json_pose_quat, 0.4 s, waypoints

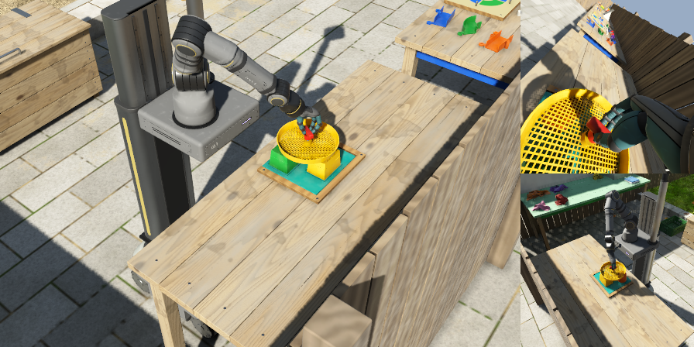R 372 182 132, 0 1 -100, 50 87 1, 11, tips 14 28 104, 19 51 105, 4 51 105. Base. Camera 1181 -1033 1335, -46 56 -69, 78 63 -2
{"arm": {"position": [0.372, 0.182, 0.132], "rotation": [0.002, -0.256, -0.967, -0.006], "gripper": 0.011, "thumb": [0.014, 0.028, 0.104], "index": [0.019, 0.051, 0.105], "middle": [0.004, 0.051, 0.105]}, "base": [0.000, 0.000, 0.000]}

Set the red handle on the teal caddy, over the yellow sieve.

{"arm": {"position": [0.372, 0.181, 0.127], "rotation": [0.001, -0.290, -0.957, -0.005], "gripper": 0.000, "thumb": [0.016, 0.046, 0.098], "index": [0.017, 0.038, 0.100], "middle": [0.003, 0.045, 0.102]}}
